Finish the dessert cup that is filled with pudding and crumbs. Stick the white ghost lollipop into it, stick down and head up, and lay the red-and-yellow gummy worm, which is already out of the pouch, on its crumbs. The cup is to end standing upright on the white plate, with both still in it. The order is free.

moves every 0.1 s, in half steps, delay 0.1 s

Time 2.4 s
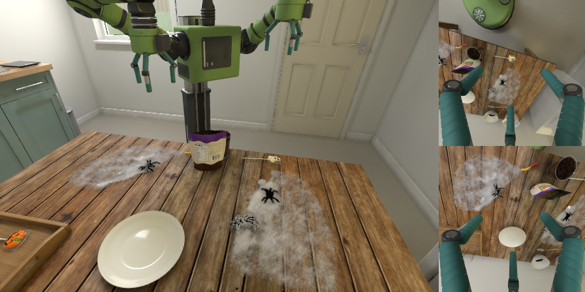C532 R454544400500600500584500554102e399490443 L553526438500600500584500555102e575482504

hold
R498500500
R494506499500498500500
R484514499500496502500
R471524499500492502500e485514505
R462536500501486504500e477520508
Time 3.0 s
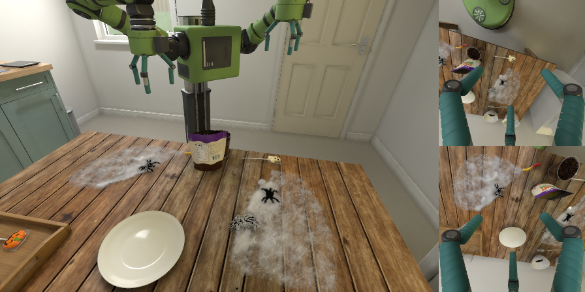C532 R452545400499600500583500556102e398491443 L553526439500600500584500555102e575482504

R454548502503482504500e471528509
R448560505505476505500e467540508
R447570509505470505500e465548508
R450582515507464505500e463556508
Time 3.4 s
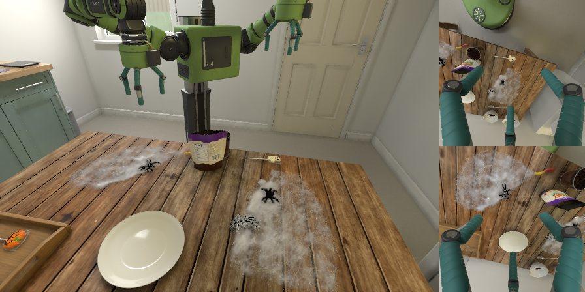C532 R444554400497600502576501565102e393496445 L553526439500600500584500555102e575482504

R455592522509458505500e464562506
R467600530511450502500e468570503
R482606536511442502500e473576498
R497608543512434500500e479582495
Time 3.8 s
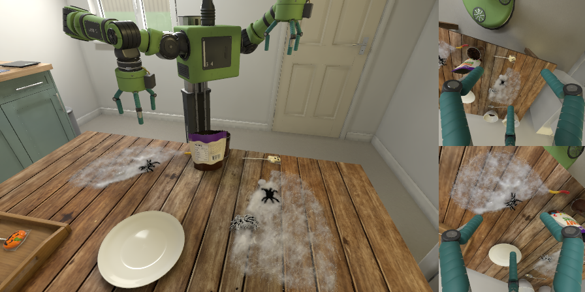C532 R436571405495600506555498584102e386507446 L553526439500600500584500555102e575482504

R514608548512428498500e488586490
R531604552511422494500e497588484
R548598555509418492500e507586479
R560590557507414491500e516584473
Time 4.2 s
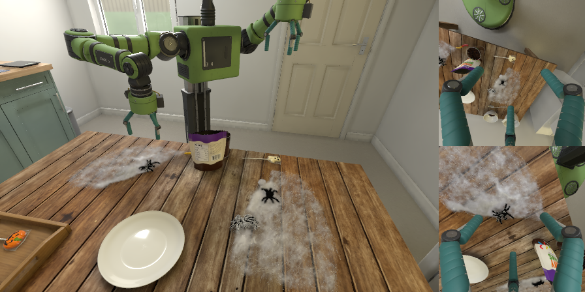C532 R439590413493599510512491599102e384522444 L553526438500600500584500555102e575482504

R569580559505410491500e524578472
R577566558502410489500e533570468
R579554558500410488500e541560467
R576544556498414488500e543548466
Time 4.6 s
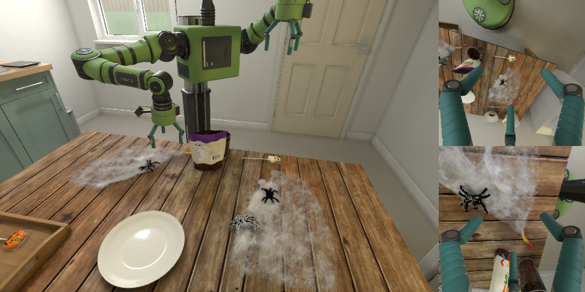C532 R452604424493599509457489589102e388537439 L553526438500600500584500555102e575482504

R570534553498418488500e540542471
R565526548496424490500e542536471
R556518543494432491500e540530475
R549514538495440493500e538522475
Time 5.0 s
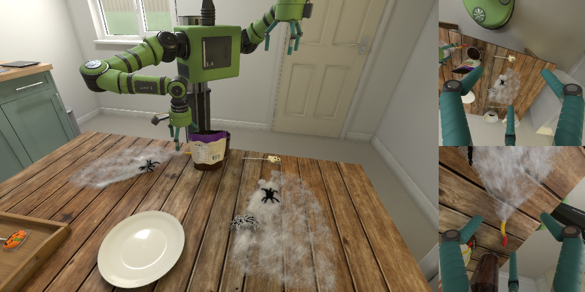C532 R464611433496600504418495556102e396545434 L553526438500600500584500555102e575482504

R540508532495450493500e531514481
R531506525497460494500e526508484
R521504517497472496500e518506489
R510502511498484498500e511504494
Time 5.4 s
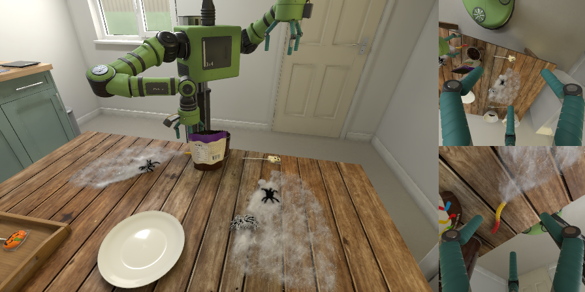C532 R471612439499600501404499529102e402549430 L553526438500600500584500555102e575482504

R505500505
R500500502500498500500
hold
R500500500
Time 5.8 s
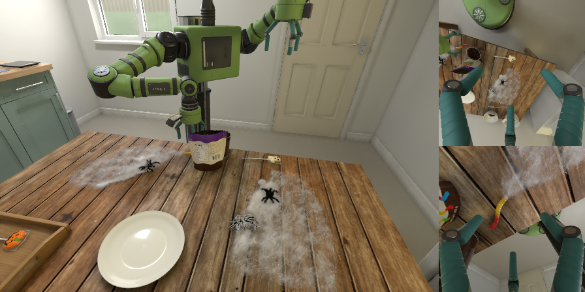C532 R472612440500600500403500524102e403549429 L553526438500600500584500555102e575482504

hold
R502500500
R503502495500496500500
R508504488500492500500
R515506481500486500500
R518510477500484500500
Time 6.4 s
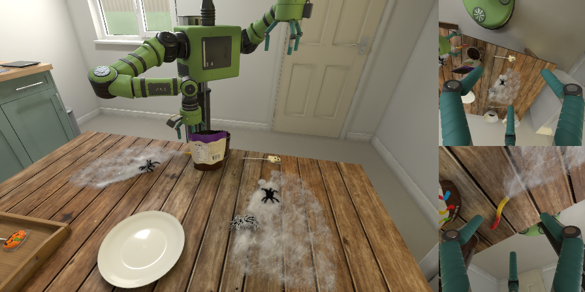C532 R473613439500600500402500522102e404550428 L553526439500600500584500555102e575482504

R518514477500484500500
R515518481500486498460
R510516488500492498460
R505512495500496500460
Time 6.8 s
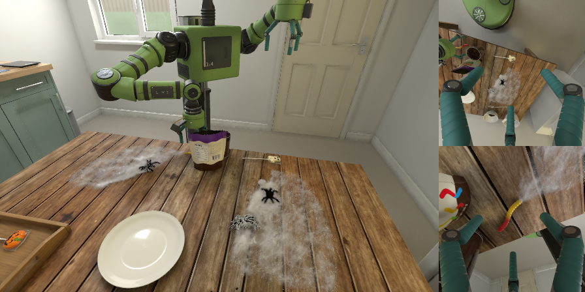C532 R476615435500600500401500512101e407551427 L553526438500600500584500555102e575482504

R502508500500500500460
R500504500500500500483
hold
hold
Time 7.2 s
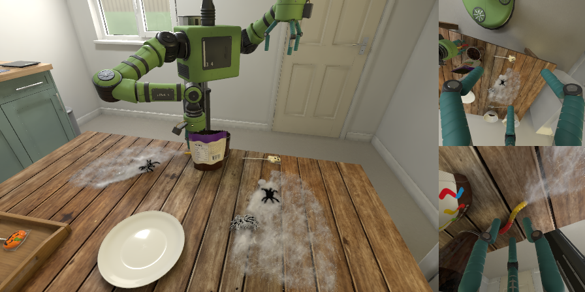C532 R477617434500600500401500511046e407552427 L553526438500600500584500555102e575482504

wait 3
R500504500
R500510500
R500514500
R500514500
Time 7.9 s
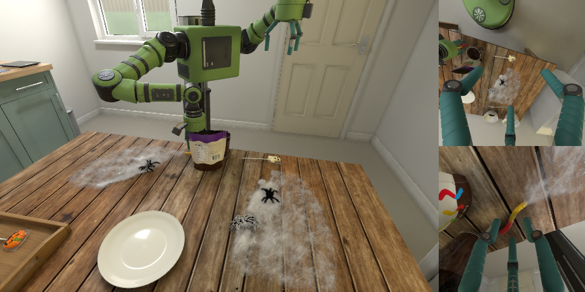C532 R477617434500600500401500511046e407552427 L553526439500600500584500555102e575482504

R500514500
R500514500
R500514500
R500500500
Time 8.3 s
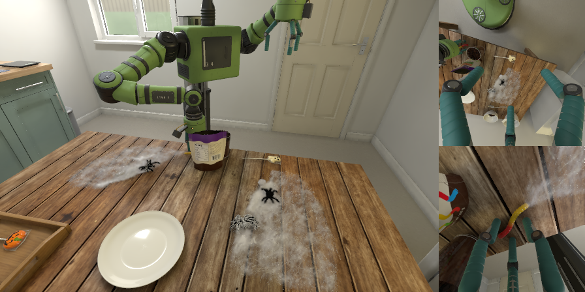C532 R477620434500600500401500511046e408553428 L553526439500600500584500555102e575482504

hold
hold
hold
hold
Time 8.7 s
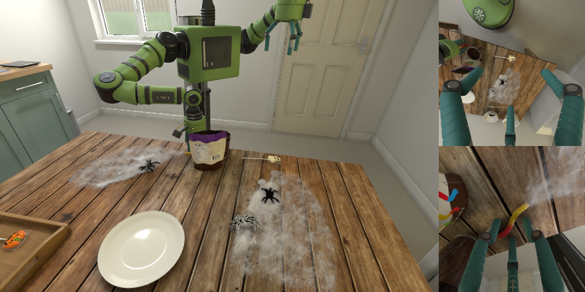C532 R477620434500600500401500511046e408553428 L553526438500600500584500555102e575482504

hold
R500498500
R500498500498500500463
hold
R502498500
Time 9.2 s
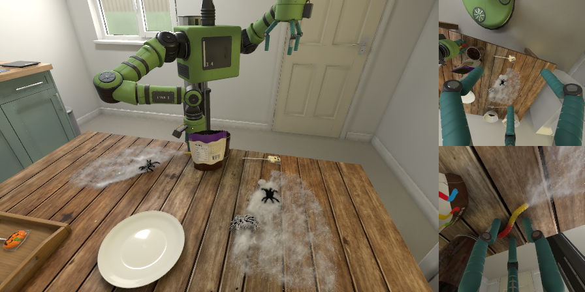C532 R477620434500600500401500511046e407553428 L553526438500600500584500555102e575482504

hold
R500498500500500500497
hold
hold
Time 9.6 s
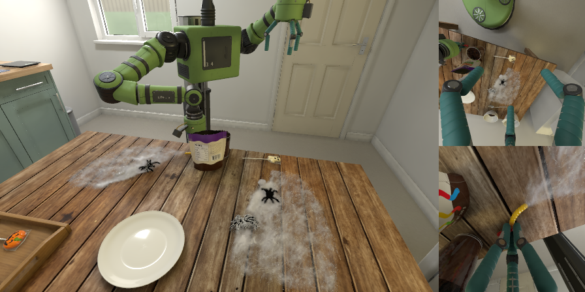C532 R477619434500600499401500511005e408553427 L553526438500600500584500555102e575482504

R500500500
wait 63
R500494500
R500484500
R504466501500502500500
R511450504502506500500
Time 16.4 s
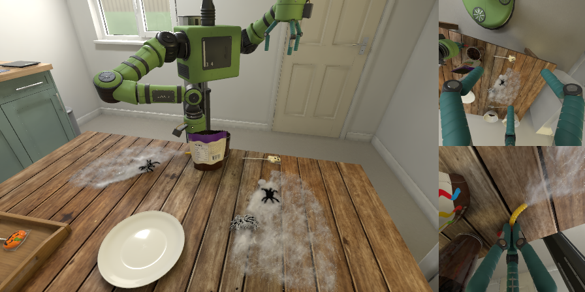C532 R477619434500600499401500511005e408553427 L553526438500600500584500555102e575482504

R524430510502512500500
R535416514500518500500
R548404518500524502500
R556402519500530502500
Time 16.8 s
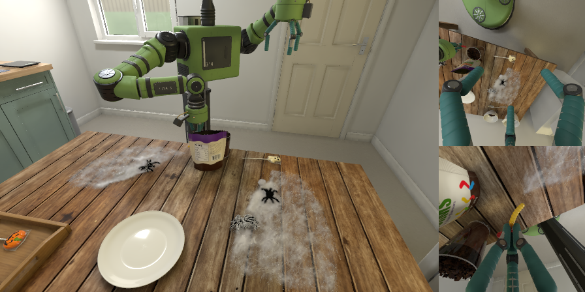C532 R480607436501600500401501517005e411551425 L553526438500600500584500555102e575482504

R559412512502534502500
R559430502502536500500e576474469
R558456482502538500500e563468475
R557478466500538500500e552476481
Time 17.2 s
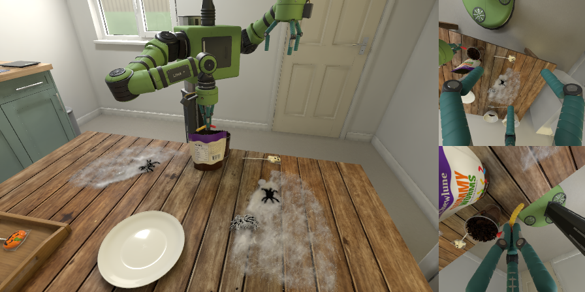C532 R490591438500600500407500536005e425548419 L553526439500600500584500555102e575482504

R551498455500536500500
R543508454500532500500
R530512462500524500500
R520508474500516498500
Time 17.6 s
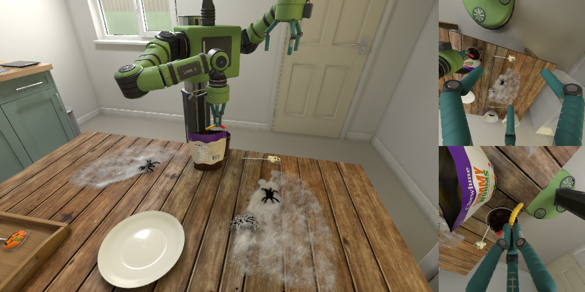C532 R500589431499600501417499556005e433546416 L553526438500600500584500555102e575482504

R510504486
hold
R500500500500502500500
R500500500
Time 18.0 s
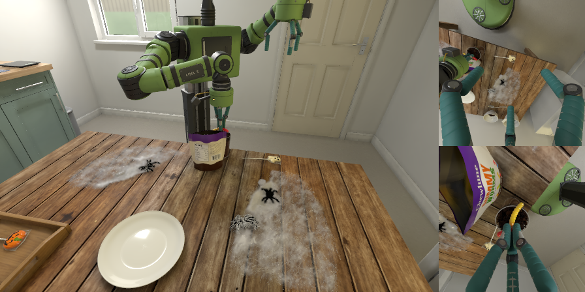C532 R502590428500600501422500562005e435546416 L553526439500600500584500555102e575482504

hold
hold
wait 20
R498506502
R496514503498500500500
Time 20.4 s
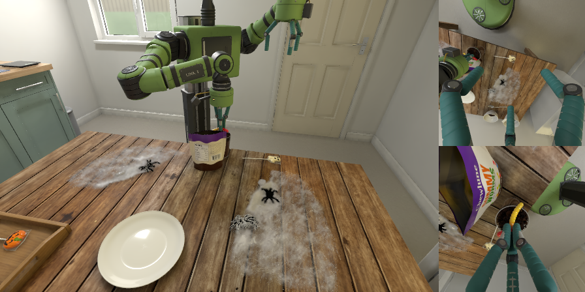C532 R502590428500600501422499563005e435546416 L553526438500600500584500555102e575482504

R495524505
R495530505
R496532503
R498530502
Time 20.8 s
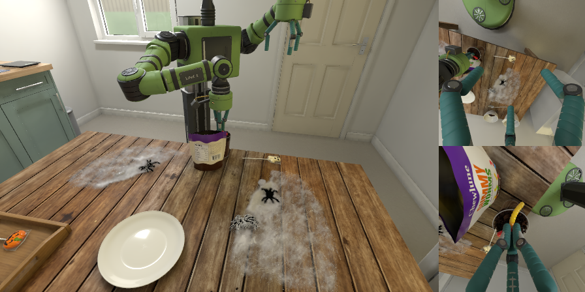C532 R501594429500600500422500563005e434548416 L553526439500600500584500555102e575482504

R498526500
R500518500
R500510500
R500504500500500500513
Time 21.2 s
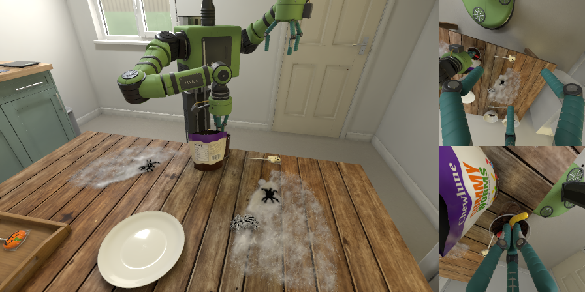C532 R501598429500600500422500563005e433550417 L553526438500600500584500555102e575482504

hold
hold
hold
hold
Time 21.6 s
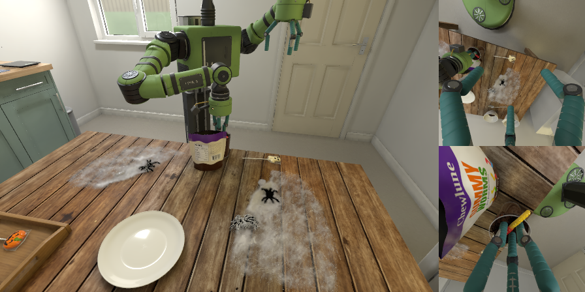C532 R501599429500600500422500563018e433550417 L553526438500600500584500555102e575482504

hold
hold
hold
hold
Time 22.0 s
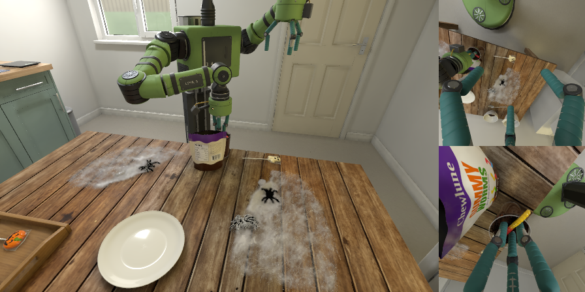C532 R501599429500600500422500563018e433550417 L553526438500600500584500555102e575482504

hold
hold
hold
hold
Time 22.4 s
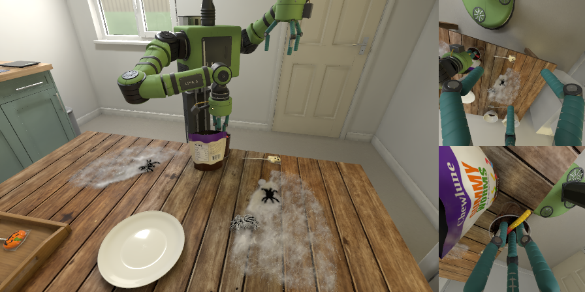C532 R501599429500600500422500563018e433550417 L553526438500600500584500555102e575482504

hold
R500494500 L514498512
R500488500 L528498524
R500474500 L545496537
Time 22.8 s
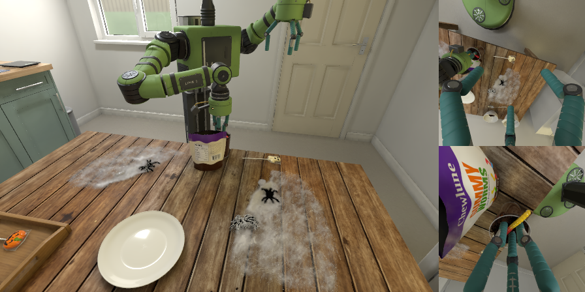C532 R501598429500600500422500563018e433550417 L554526439500600500584500555102e576482504

R502464502498500500500 L552496544
R502456500494504503500 L559494549
R502456500491508506500e520466488 L562494553
R504464499487516508500e530456487 L564494554e539502560
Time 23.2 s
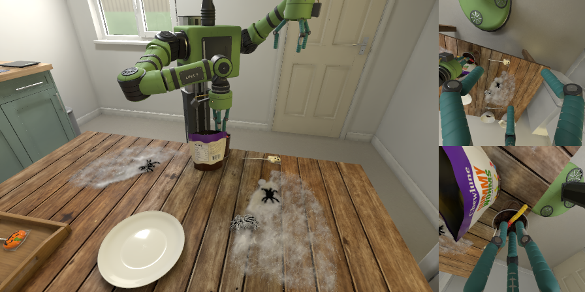C532 R501592429499600498423501564018e434548416 L564525447500600500584500555102e583483512

R506474501484522513500e536452486 L564494556
R506486501480526515500e551454489 L562494554
R506494501476528516500e558458492 L559494549
R506498501474530516500e562460496 L552496542
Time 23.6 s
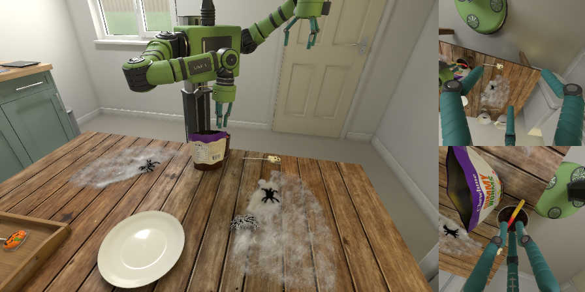C532 R502587429490599488432502573018e440540414 L575524457500600500584501555102e590484523

R506498501474530516500e565464499 L542496533
R506498501475530518500e569464503 L526498522
R506500501477530518509e568460505
R506498501477530518500e566460509
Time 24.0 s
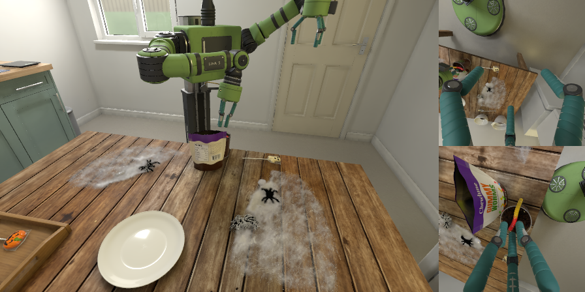C532 R503587429476594476447508584018e452533414 L582524463500600500584500555102e594485529

R506498499476530516522e569460515
R506498501474530516500e568462517
R506498501474530516515e568466521
R507498503475530518500e569466525
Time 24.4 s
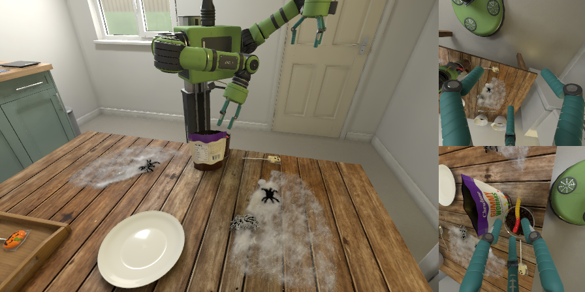C532 R504587429461586468462517591043e464526416 L582524463500600500584500555102e594486529

R507498503477530518516e565466528
R507498503476530516500e566472531
R507496503476528516516e560474532
R505498503478524514500e556478533
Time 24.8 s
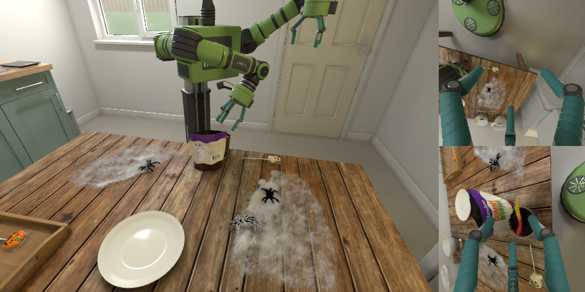C532 R506587430446576464477528593069e476520421 L582524463500600500584500555102e594485529

R505498503482522513525e546476531
R504500501487516508500
R502500502493510505500e523484518
R500500500496504503500
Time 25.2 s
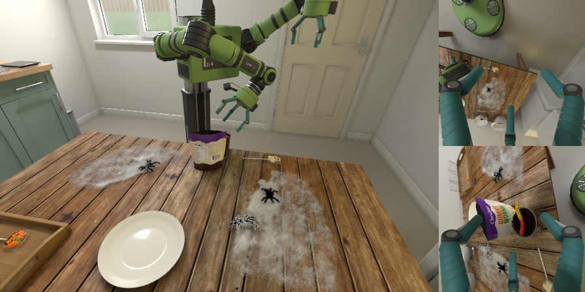C532 R506586430436567464487537592101e485516426 L582524463500600500584500555102e594485529

hold
hold
hold
hold
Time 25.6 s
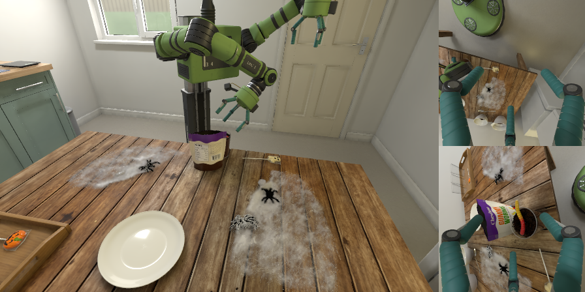C532 R506586430435566464488538592101e487515428 L582524463500600500584500555102e594485529

hold
hold
hold
hold
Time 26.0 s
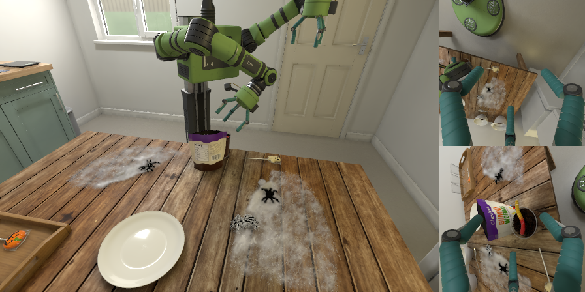C532 R506586430435567464488537592101e487515428 L582524463500600500584500555102e594485529

hold
hold
hold
hold
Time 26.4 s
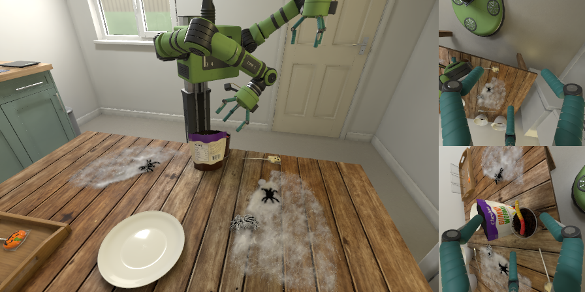C532 R506586430435567464488537592101e487515428 L582524463500600500584500555102e594485529

hold
hold
hold
hold
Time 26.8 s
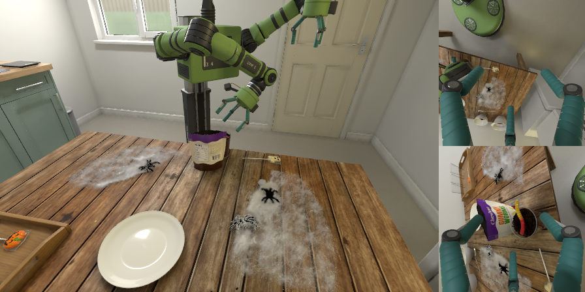C532 R506586430435567464488537592101e487515428 L582524463500600500584500555102e594485529

hold
hold
hold
hold
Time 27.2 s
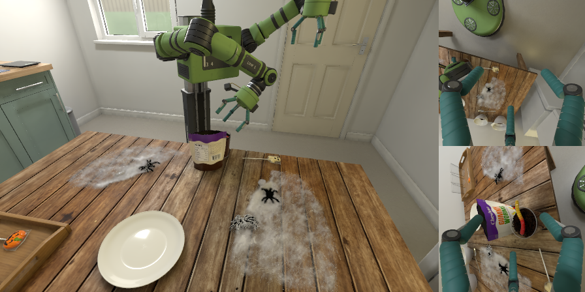C532 R506586430435567464488537592101e487515428 L582524463500600500584500555102e594485529

hold
hold
hold
R500502500
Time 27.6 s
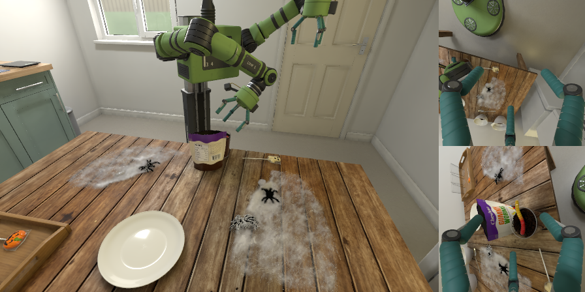C532 R506586430435567464488537592101e487515428 L582524463500600500584500555102e594485529

R498508498
R493516497e502498502
R487530492e500494502
R480540489e500502500
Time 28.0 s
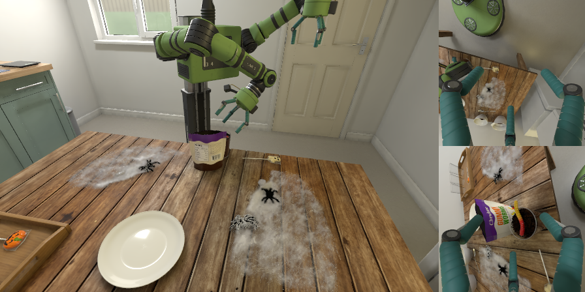C532 R506588430435567464488537592101e487515428 L582524463500600500584500555102e594485529

R475544486
R475542486
R475536484
R476532488
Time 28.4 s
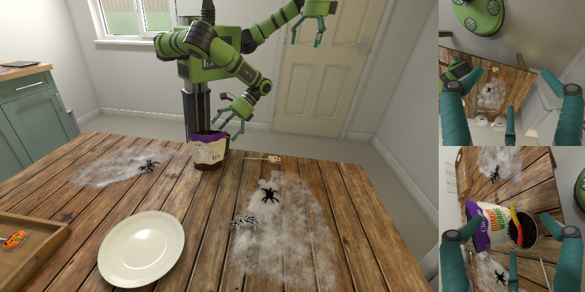C532 R502596427435567464488537592101e486517427 L582524463500600500584500555102e594486529

R482524489500500498500
R487516494
R493508497
hold
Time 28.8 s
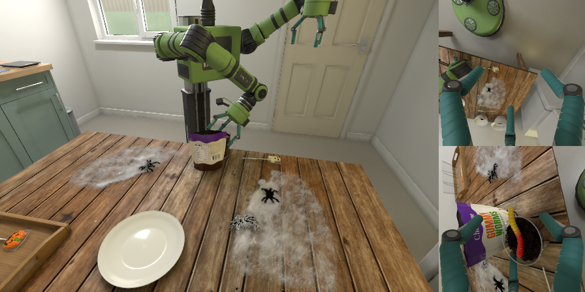C532 R498600425435567464488538592101e484519425 L582524463500600500584500555102e594486529

R500502500
R500500500500500500468
hold
hold
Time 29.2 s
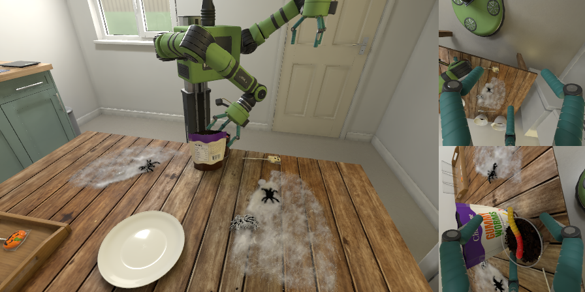C532 R498600425435567464488538592098e484520425 L582524463500600500584500555102e594486529

hold
hold
hold
hold
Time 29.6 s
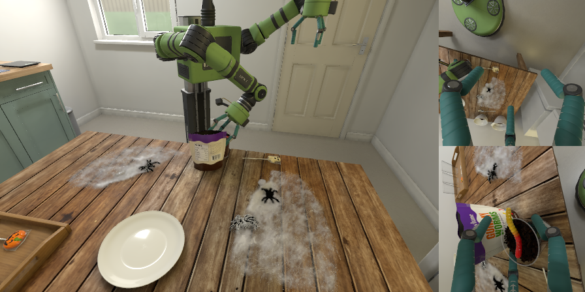C532 R498600426435567464488538592077e484519425 L582524463500600500584500555102e594486529

hold
R500502498502500500490
hold
hold
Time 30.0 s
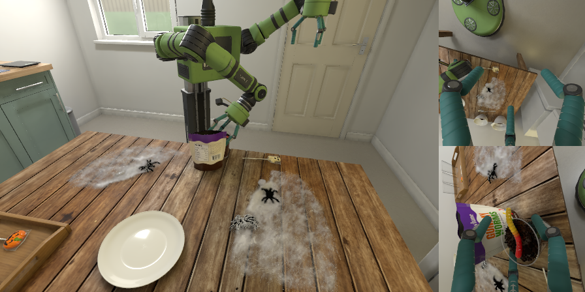C532 R498600425435567464488537592077e484519425 L582524463500600500584500555102e594486529

hold
hold
hold
hold
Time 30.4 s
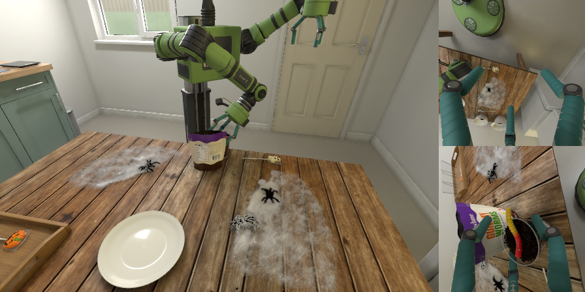C532 R498600425435567464488537592077e484519425 L582524463500600500584500555102e594486529

hold
hold
hold
hold
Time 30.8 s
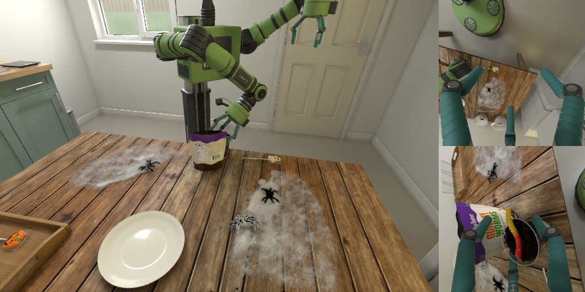C532 R498600425435567464488537592077e484519425 L582524463500600500584500555102e594486529

hold
hold
hold
hold
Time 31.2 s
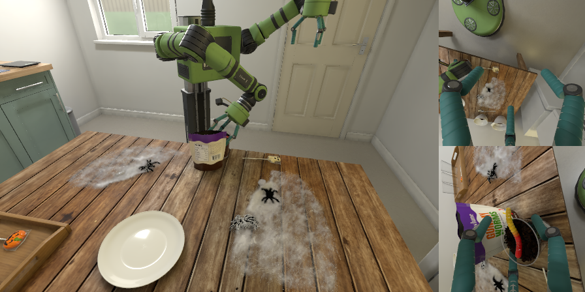C532 R498600425435567464488537592077e484519425 L582524463500600500584500555102e594486529

hold
hold
hold
hold
